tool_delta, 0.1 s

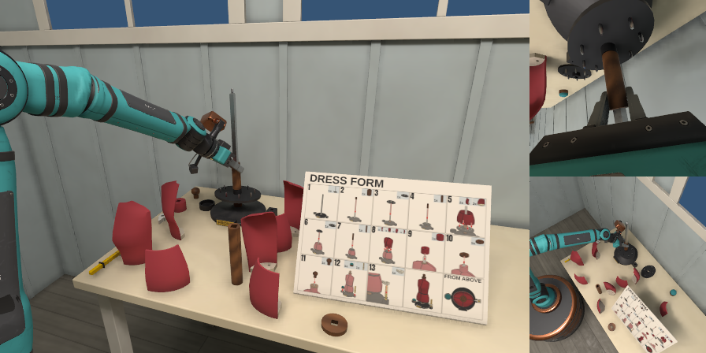R -103 409 1110, 57 67 47, -63 -1 77, 29. Base. Camera 582, -1 37 93, 100 2 0

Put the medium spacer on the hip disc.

R500501500500500500515 B500500500
